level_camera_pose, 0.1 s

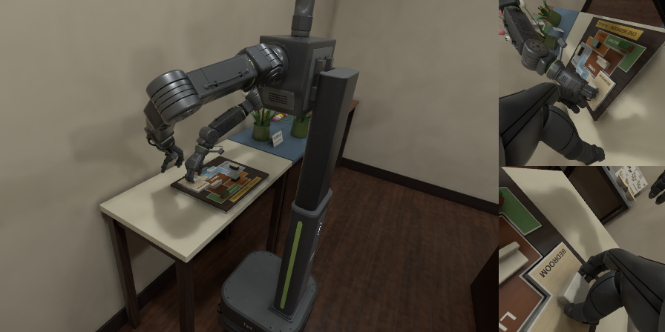R -189 662 1057, -8 99 11, -50 6 -86, 37, tips 13 15 105, 20 64 105, 5 64 106, -8 36 47, -18 35 43. L -252 526 904, -31 95 7, -50 -10 -86, 61, tips 13 -2 105, 20 -76 106, 6 -76 105, -8 -34 55, -18 -33 50. Base. Camera 712, 4 48 88, 100 -8 0
R453666514492599511450506414037t500500500i500500500m500500500r500500500l500500500 L437632476469595507450490414061t500500500i500500500m500500500r500500500l500500500 B500500500

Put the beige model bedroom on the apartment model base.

R453667514492599511450506414022t502519496i499491498m500491497r500499500 L437632476469595507450490414060l500500499
